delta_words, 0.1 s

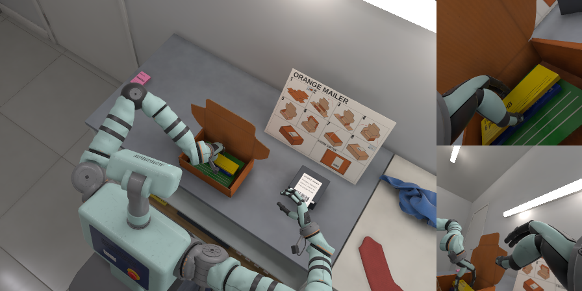R 228 1276 506, -74 26 63, 21 -79 58, 30, tips 13 18 105, 18 61 105, 4 61 105. L 12 1433 738, 1 100 0, -57 0 -82, 39, tips 12 -13 104, 17 -65 105, 4 -65 105. Base. Camera 2300, 1 87 48, 100 -1 0

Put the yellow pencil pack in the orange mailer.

R right 1 down 1 near 1 tipaway 0 close 1t500500500i500500500m500500500 L right 1 down 6 near 1 tipaway 0 close 15t503467490i500522494m500512497 B500500500
